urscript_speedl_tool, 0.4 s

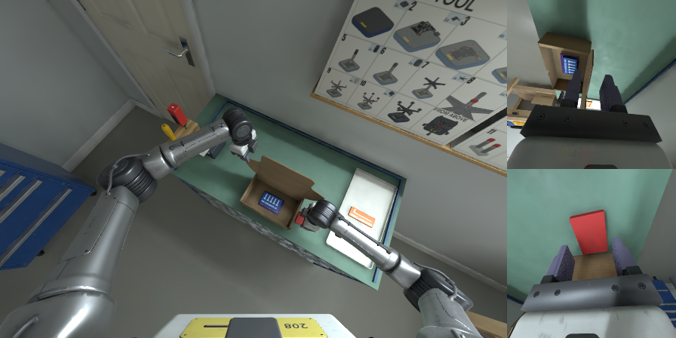R 231 794 81, 0 100 0, -43 0 -90, 63. L -23 630 306, 14 99 -10, 48 2 87, 32. Base. Head 0 69. Camera 852, 0 93 36, 100 0 0

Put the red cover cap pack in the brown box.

speedl(in_tool([0.004, 0.001, 0.017, 0.00, 0.00, -0.02]), a=5) # right
rq_move(58) # right
speedl(in_tool([0.000, 0.000, 0.000, 0.00, 0.00, 0.00]), a=5) # left
rq_move(167) # left
set_base([0.000, 0.000, 0.000])
set_head([0.00, 0.00])
